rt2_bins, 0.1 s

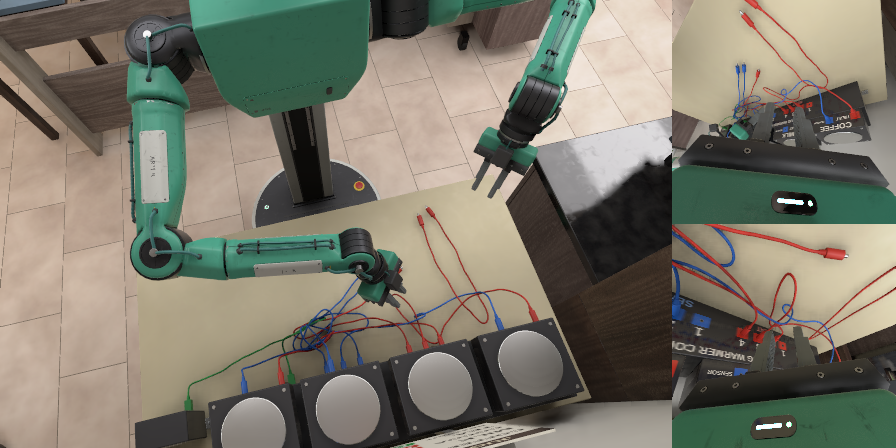R 585 122 118, 33 39 -86, -77 63 -1, 26. L 430 352 259, 36 -36 -86, 72 69 1, 26. Base. Camera 801 -32 1098, -40 5 -91, 23 97 -4

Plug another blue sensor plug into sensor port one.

0 121 129 130 128 128 149 195 128 128 128 128 128 128 194 128 128 128
